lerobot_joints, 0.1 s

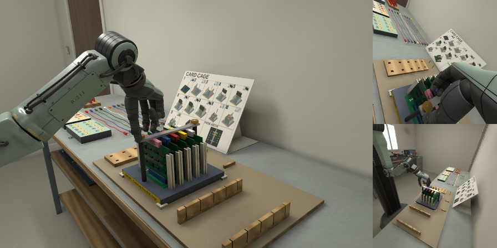R joints -2 0 124 24 -92 -32, 506 112 188, 3 3 -100, 75 66 4, 49, tips 20 18 149, 31 86 150, 8 86 150, -13 48 80. Torso joints 785. Base. Camera 236 -585 447, 48 82 -32, 86 -51 -4
{"j1.pos": -1.7, "j2.pos": -0.3, "j3.pos": 124.3, "j4.pos": 24.1, "j5.pos": -91.6, "j6.pos": -32.3, "grip.pos": 43, "thumb_x.pos": 20.1, "thumb_y.pos": 18.0, "thumb_z.pos": 149.4, "index_x.pos": 31.1, "index_y.pos": 86.4, "index_z.pos": 150.0, "middle_x.pos": 7.9, "middle_y.pos": 86.4, "middle_z.pos": 149.9, "ring_x.pos": -13.3, "ring_y.pos": 48.4, "ring_z.pos": 79.6, "t1.pos": 784.9, "forward.pos": 0.0, "left.pos": 0.0, "turn_left.pos": 0.0}

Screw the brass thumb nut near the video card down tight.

{"j1.pos": -2.3, "j2.pos": -1.0, "j3.pos": 125.1, "j4.pos": 23.7, "j5.pos": -91.6, "j6.pos": -31.7, "grip.pos": 40, "thumb_x.pos": 20.9, "thumb_y.pos": 22.6, "thumb_z.pos": 149.3, "index_x.pos": 31.1, "index_y.pos": 86.5, "index_z.pos": 150.0, "middle_x.pos": 7.9, "middle_y.pos": 86.5, "middle_z.pos": 149.8, "ring_x.pos": -13.3, "ring_y.pos": 48.4, "ring_z.pos": 79.8, "t1.pos": 785.0, "forward.pos": 0.0, "left.pos": 0.0, "turn_left.pos": 0.0}
